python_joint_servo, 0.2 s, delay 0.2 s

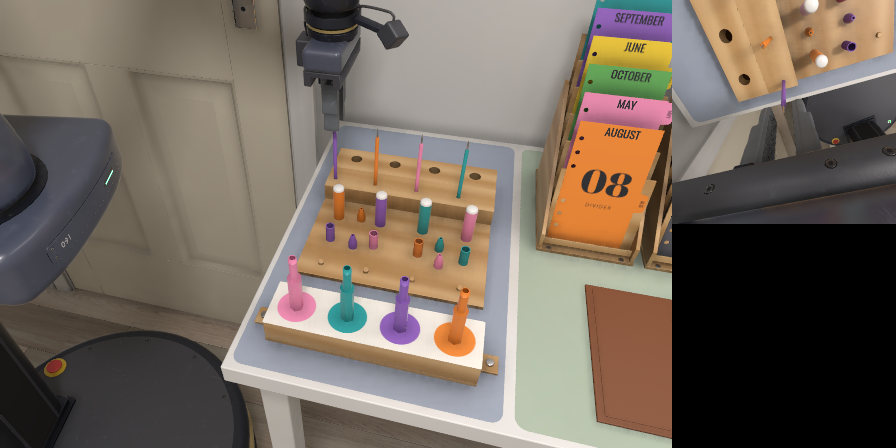R joints -27 42 90 0 48 36, 465 205 136, 0 0 -100, -16 -99 0, 19. Torso joints 545. Base. Camera 535 -436 537, -8 72 -69, 100 10 -2
arm.servo_j([-0.468, 0.733, 1.564, 0.001, 0.845, 0.631])
arm.gripper.move(0.019)
torso.move(0.545)
base.move(0.000, 0.000, 0.000)

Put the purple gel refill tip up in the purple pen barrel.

arm.servo_j([-0.468, 0.775, 1.570, 0.001, 0.797, 0.631])
